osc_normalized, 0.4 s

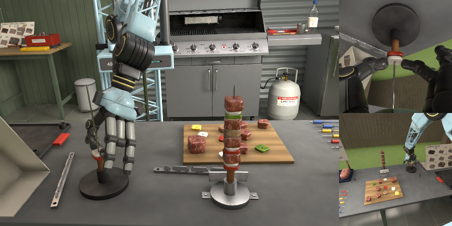R 829 0 907, 32 -39 -86, 77 64 -1, 26, tips 0 -27 158, 30 95 176, 0 22 160, -30 95 176. Base. Camera 1487 181 1278, -92 1 -38, 4 100 -5

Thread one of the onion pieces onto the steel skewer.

[0.001, -0.001, -0.028, 0.000, 0.000, 0.000, 0.85, 0.000, -0.018, 0.006, 0.000, 0.000, 0.000, 0.000, 0.027, 0.012, 0.000, 0.000, 0.000, 0.000, 0.000, 0.000]
